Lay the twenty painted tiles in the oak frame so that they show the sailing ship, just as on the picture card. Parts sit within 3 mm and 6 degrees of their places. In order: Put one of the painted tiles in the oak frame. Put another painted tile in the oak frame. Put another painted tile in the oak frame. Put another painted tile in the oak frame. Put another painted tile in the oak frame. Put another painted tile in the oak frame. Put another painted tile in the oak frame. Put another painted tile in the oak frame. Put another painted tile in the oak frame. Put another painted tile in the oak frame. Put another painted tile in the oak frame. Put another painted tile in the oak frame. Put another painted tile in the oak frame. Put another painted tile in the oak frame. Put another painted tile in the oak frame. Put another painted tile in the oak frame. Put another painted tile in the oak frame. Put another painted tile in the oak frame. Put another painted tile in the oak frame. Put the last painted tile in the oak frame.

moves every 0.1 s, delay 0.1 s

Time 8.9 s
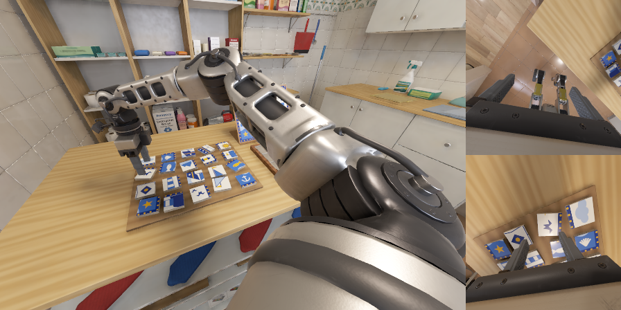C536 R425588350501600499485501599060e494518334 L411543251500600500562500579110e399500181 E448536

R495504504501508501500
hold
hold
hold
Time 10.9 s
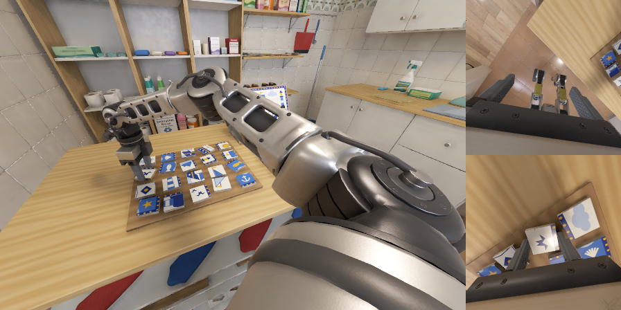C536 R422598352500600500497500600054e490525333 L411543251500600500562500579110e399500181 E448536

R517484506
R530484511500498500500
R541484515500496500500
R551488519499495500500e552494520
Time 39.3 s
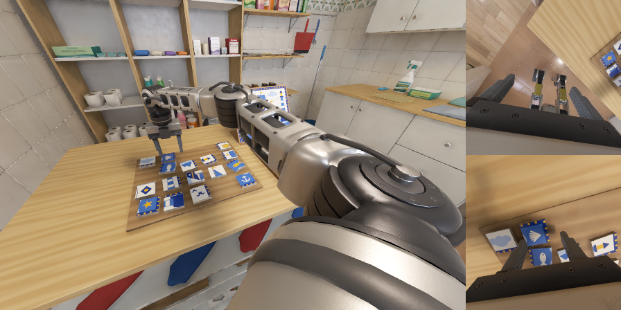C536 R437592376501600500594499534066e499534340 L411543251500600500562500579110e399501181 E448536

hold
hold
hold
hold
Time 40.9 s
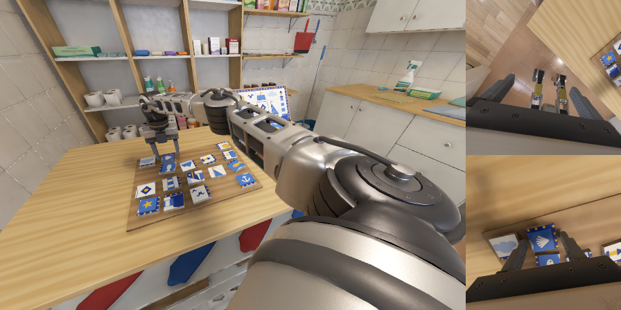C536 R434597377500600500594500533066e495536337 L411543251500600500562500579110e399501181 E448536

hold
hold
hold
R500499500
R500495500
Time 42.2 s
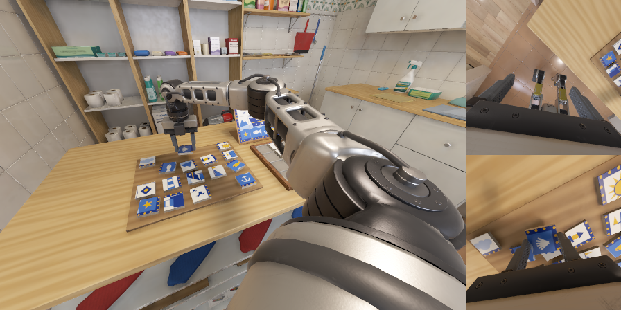C536 R457588376500600501599500514054e519531346 L411543251500600500562500579110e399501181 E448536

R565499498499517500500
R565500498499516499500
R565501498499516499500
R565500499500517500500
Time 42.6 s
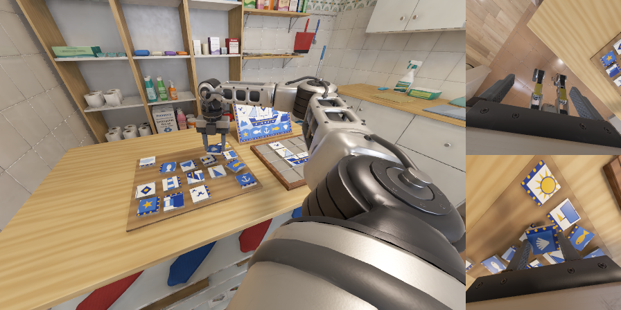C536 R486588375500600500599500489054e548532345 L411543251500600500562500579110e399501181 E448536

R565500498500517500500
R565500498499516499500
R564500498499516499500
R564500499500516500500
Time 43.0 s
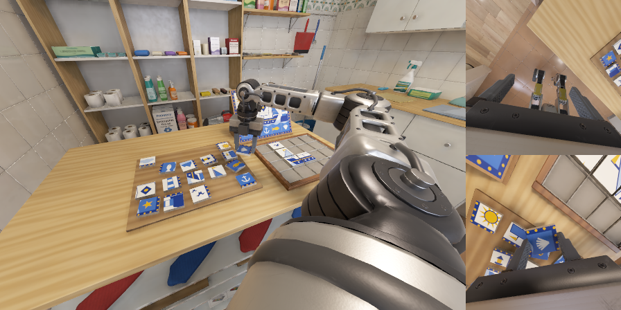C536 R515588374500600500593500464054e572537336 L411543251500600500562500579110e399501181 E448536

R564500499500516500500e535516467
R564500498500517499500e530517468
R564500498500517499500e526514468
R565500498500516499500e522511469
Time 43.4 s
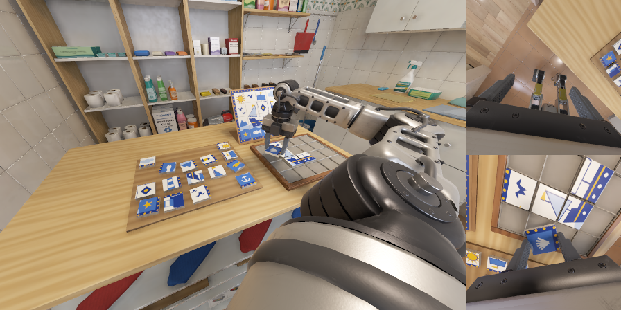C536 R543588374500600500581501441054e588543321 L411543251500600500562500579110e399501181 E448536

R564500498499516500500e519502471
R563500498499516500500e516496474
R564500499500516499500e514492475
R564501499501516499500e511492479
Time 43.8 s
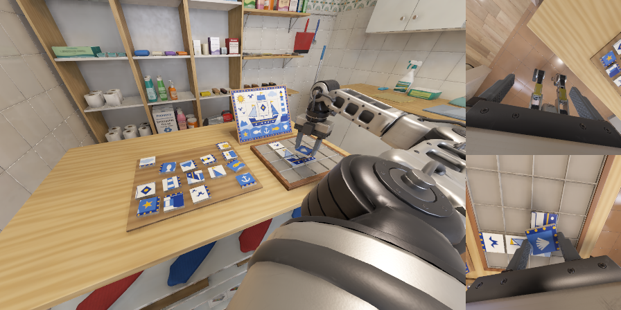C536 R572588373499600500564500423054e597545308 L411543251500600500562500579110e399501181 E448536

R562502499501516500500e508495483
R556506499500514500500e504500491
R547509499500512499500e502502495
R533509499500509499500
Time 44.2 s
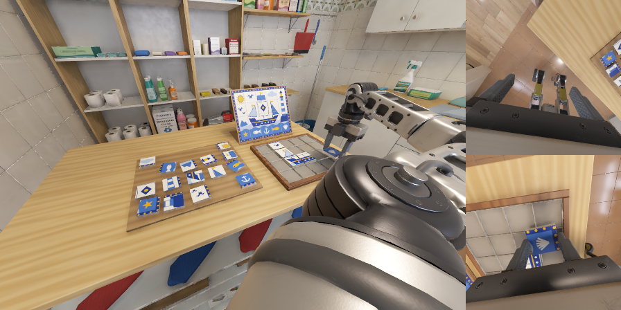C536 R598590372499600500545500411054e601543301 L411543251500600500562500579110e399501181 E448536

R522506499500506499500
R511503500
hold
hold
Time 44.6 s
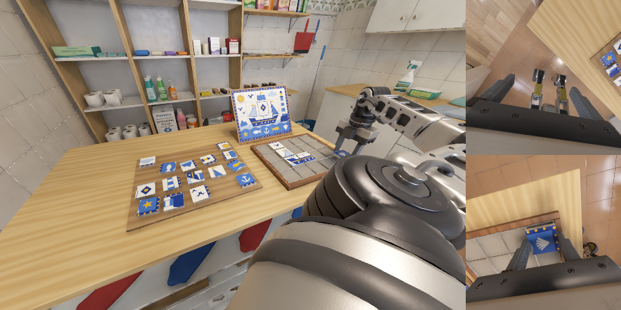C536 R607592372500600500538500407054e601543300 L411543251500600500562500579110e399501181 E448536

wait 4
R499499500
hold
hold
hold
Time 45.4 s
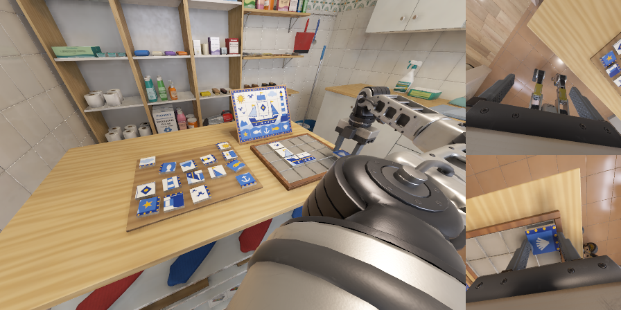C536 R606592372500600500538500407054e601543300 L411543251500600500562500579110e399501181 E448536

R498501500
R497503501
R498505501
R499507500
R500508500
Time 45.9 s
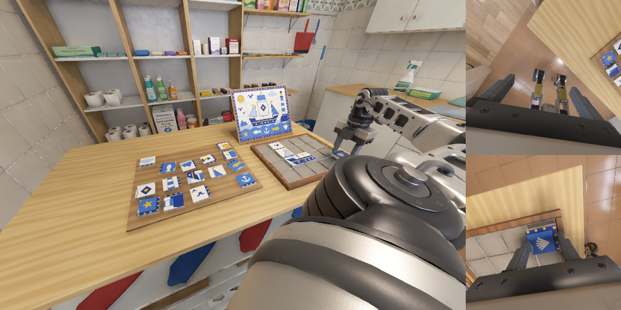C536 R605593372500600500538500407054e601544300 L411543251500600500562500579110e399501181 E448536

R500507500
R500505500
R500503500500500500512
hold
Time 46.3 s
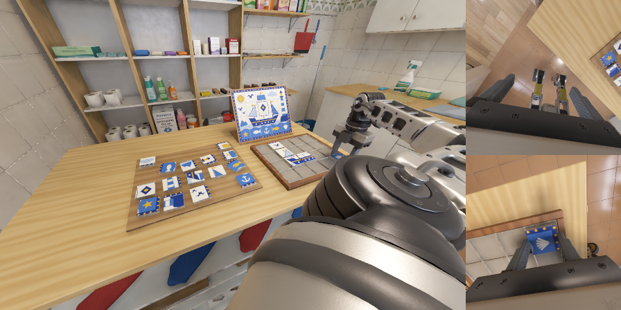C536 R605596372500600500538500407054e601544300 L411543251500600500562500579110e399501181 E448536

R500501500
hold
R500500500
R500495500
R499490500500499500500
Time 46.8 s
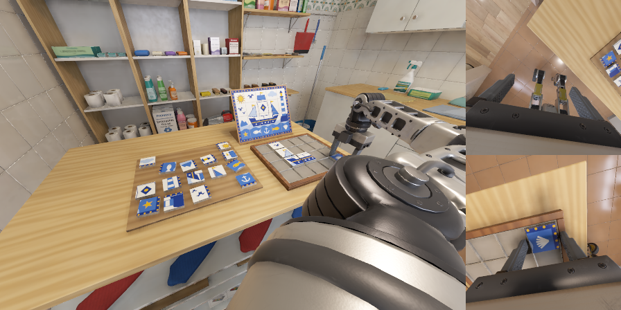C536 R605596372500600500538500407066e601544300 L411543251500600500562500579110e399501181 E448536

R492486498500496500500
R483485495500492500500e502499495
R472486491500486500500e502503494
R461489488500481500500
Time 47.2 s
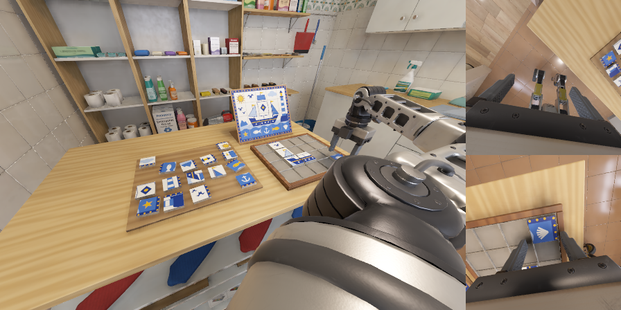C536 R602591371500600500544500410066e602543299 L411543251500600500562500579110e399501181 E448536

R450494486500476501500
R442499483499472501500
R439500482499471500500e499502503
R438500483500471500500e496504510
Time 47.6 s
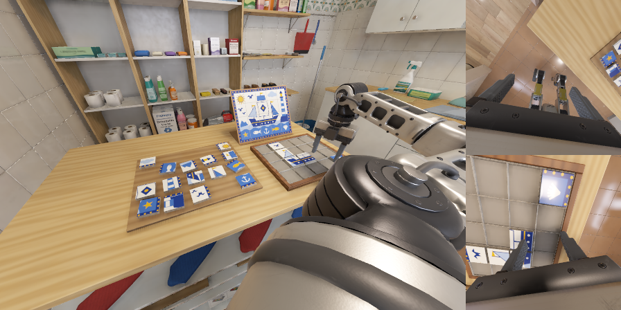C536 R580588365500600500572500431066e602544297 L411543251500600500562500579110e399501181 E448536

R438500483500470501500e494502515
R438500482499470501500e492498520
R438500482499470501500e488495527
R437501483500471501500e485495531
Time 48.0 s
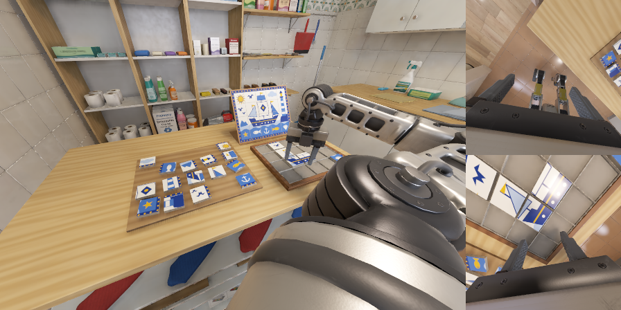C536 R553588357500600500595500470066e600544303 L411543251500600500562500579110e399501181 E448536

R438504483500471500500e479495536
R440507483500471500500e474493538
R447510485499474501500e473492535
R455511487499479501500e474493530
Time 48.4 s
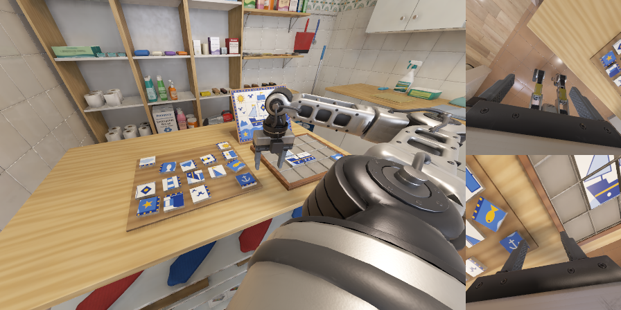C536 R526589349501600501599499515066e591541319 L411543251500600500562500579110e399501181 E448536

R467508491500485501500e477497521
R478505494500490501500
R489503497500495501500
R497501499500498500500
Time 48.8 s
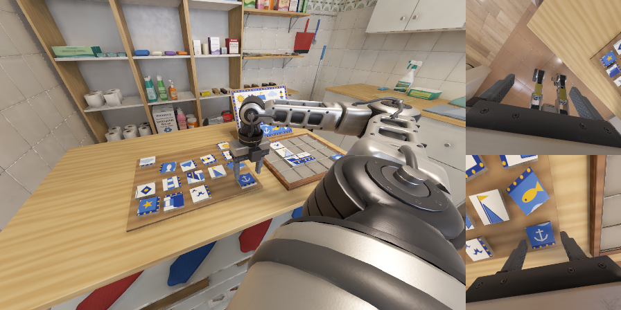C536 R511593345500600500592500539066e581539329 L411543251500600500562500579110e399501181 E448536

hold
hold
hold
hold
R501509501
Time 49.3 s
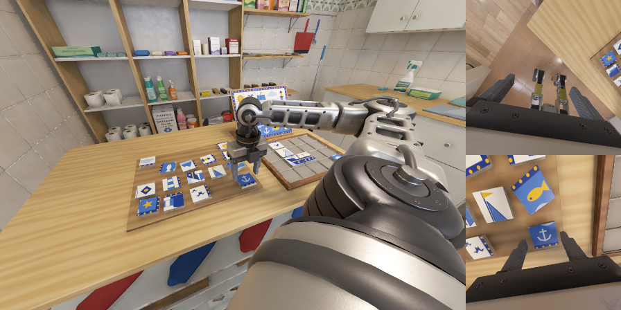C536 R510593345500600500591500541066e580539330 L411543251500600500562500579110e399501181 E448536

R502517501500501500500
R502514500
R501507500500500500479
R500503500
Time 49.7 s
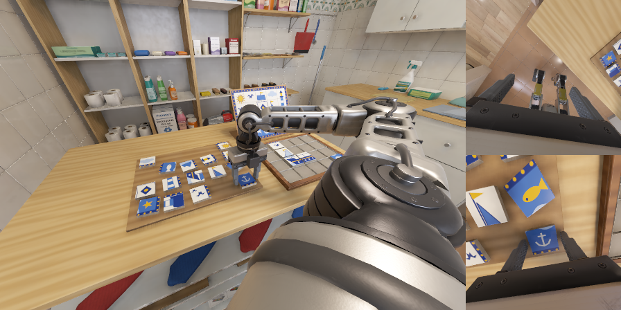C536 R510598345500600500592500540064e581539329 L411543251500600500562500579110e399501181 E448536

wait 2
R500500500
R500496500
R501490500
R508486502
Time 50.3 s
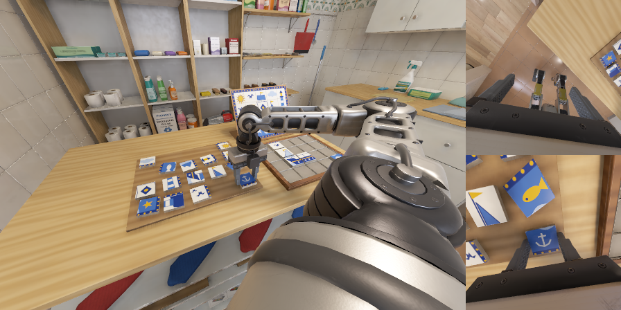C536 R511598345500600500592500540054e581539329 L411543251500600500562500579110e399501181 E448536

R517485504
R528484507
R539484510500501500500
R550489512e528509465
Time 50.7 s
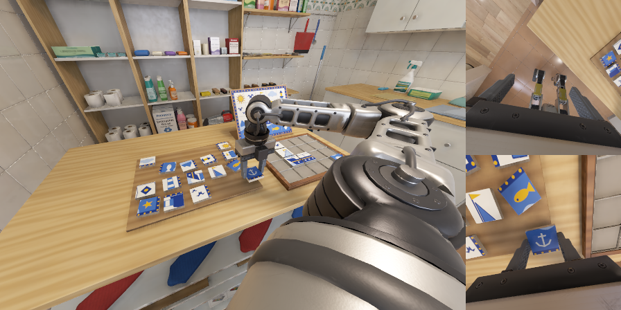C536 R518591347500600500592500540054e586540324 L411543251500600500562500579110e399501181 E448536

R557494513e526510462
R560497514e523506462
R561499515500501500500e517505466
R561501515e513504470
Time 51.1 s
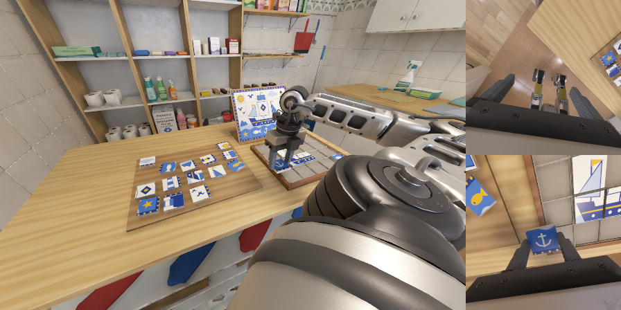C536 R542588352499600500592501539054e598542308 L411543251500600500562500579110e399501181 E448536

R559504514e509502476
R552507512e507503480
R543509510501501499500
R532508508
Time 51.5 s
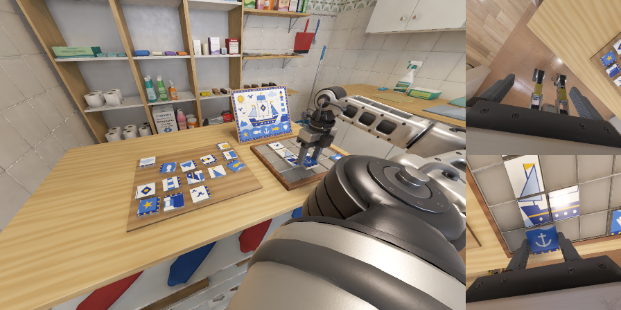C536 R568590358499600499592501538054e602545296 L411543251500600500562500579110e399501181 E448536

R521506506
R510503503
hold
R500499500
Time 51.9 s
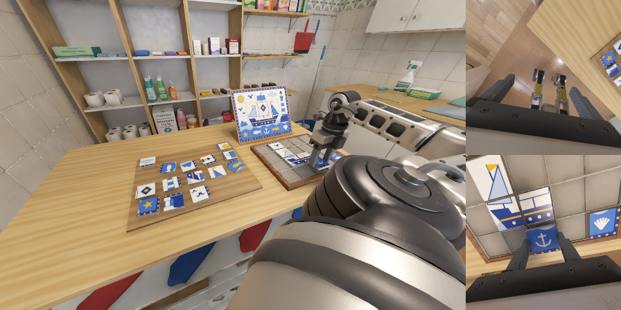C536 R578593361500600500593500538054e603545294 L411543251500600500562500579110e399501181 E448536

hold
R500500500
hold
hold
R500505500
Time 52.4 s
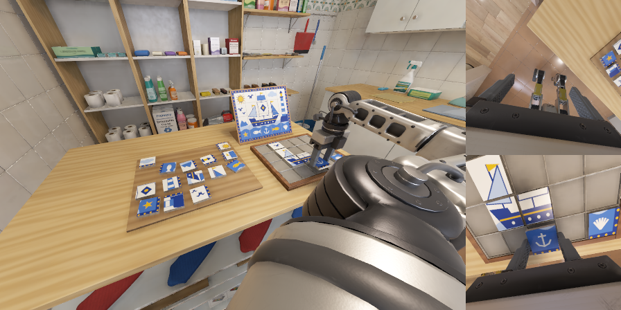C536 R578593361500600500593500538054e603545294 L411543251500600500562500579110e399501181 E448536

R501509500500499500500
R501509500
R501507501
R500504500
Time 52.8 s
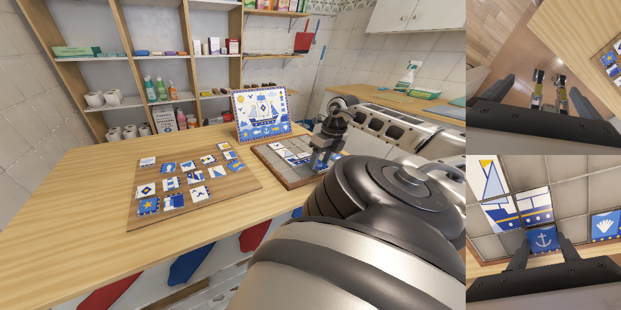C536 R578596361500600500592500538054e603545293 L411543251500600500562500579110e399501181 E448536

R500502500500500500512
R500501500
R500501500
hold
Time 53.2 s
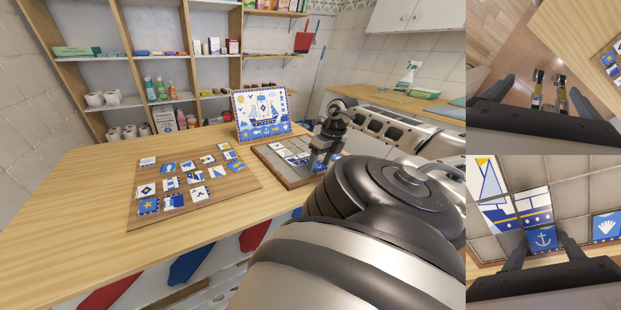C536 R578597361500600500592500538066e603545293 L411543251500600500562500579110e399501181 E448536

R500499500
R500494500e500502500
R498490500e499501503
R491486500499497500500e499500504
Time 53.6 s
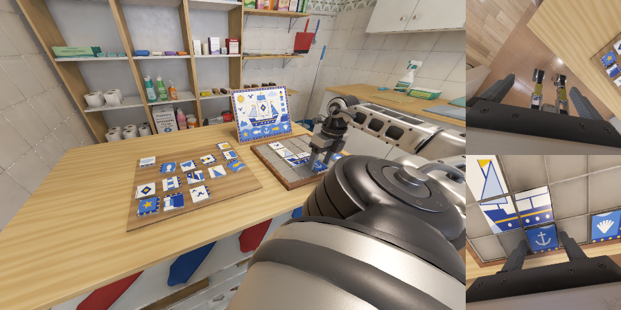C536 R578595361500600500592500538066e603545293 L411543251500600500562500579110e399501181 E448536

R482485500500494500500
R470486499500490500500
R459488497500486500500
R447493496500482500500
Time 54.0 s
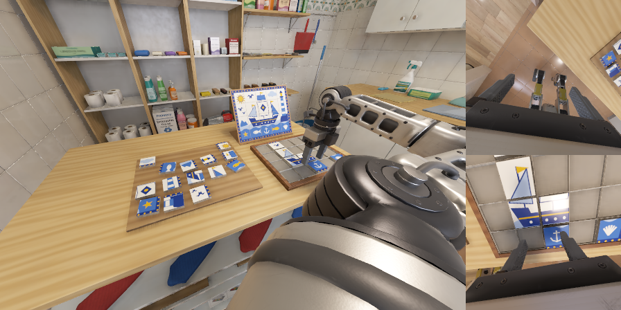C536 R568589361500600500587500549066e602544297 L411543251500600500562500579110e399501181 E448536

R439498494500480500500e487498530
R435500492500479500500e483500534
R436500490500478500500
R437500487499478501500
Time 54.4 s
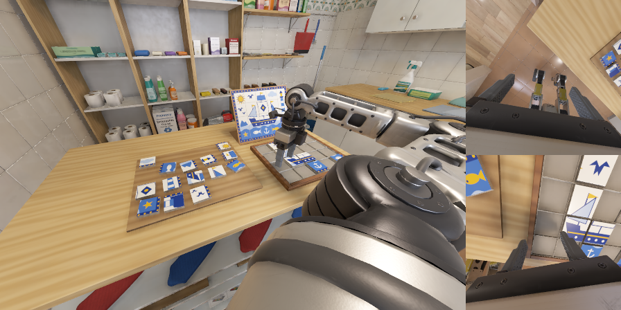C536 R541588358500600500568499574066e597543309 L411543251500600500562500579110e399501181 E448536

R437501484499479501500
R438500482500478500500
R438500481500478500500
R439500479500479501500
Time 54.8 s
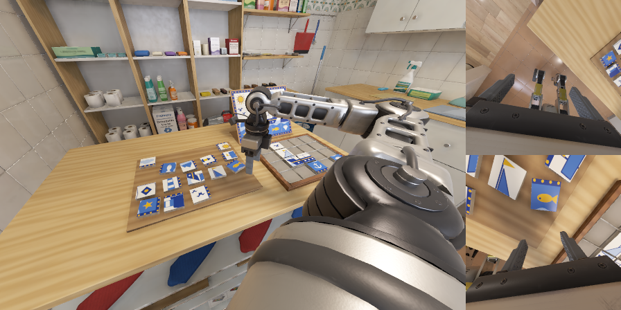C536 R513588350501600500539500592066e584539327 L411544251500600500562500579110e398501181 E448536

R440500477500479501500
R441499474500478501500
R441500472500478501500
R443504470500479500500e441494519
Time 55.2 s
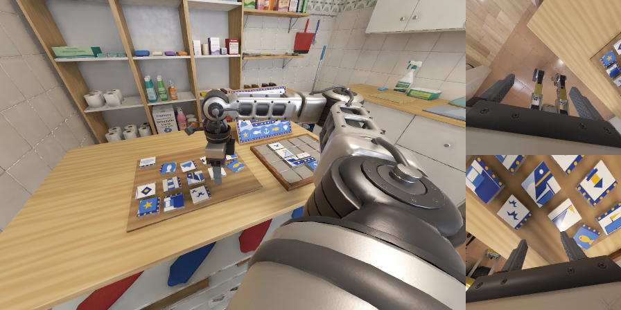C536 R486588339500600500507500600066e562536341 L411543251500600500562500579110e399501181 E448536

R445507470500479500500e440495513
R451509472500481501500e444496506
R460510475500484501500e455499502
R472508481500489501500e468503500
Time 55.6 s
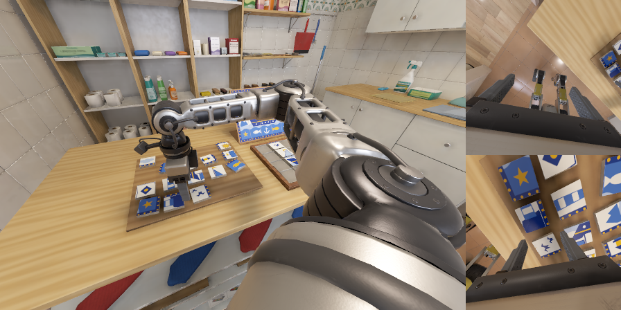C536 R464591326500600500476500597066e535533347 L411543251500600500562500579110e399500181 E448536

R482505487500493501500e479503499
R491503494499496500500e489501499
R497501499
hold
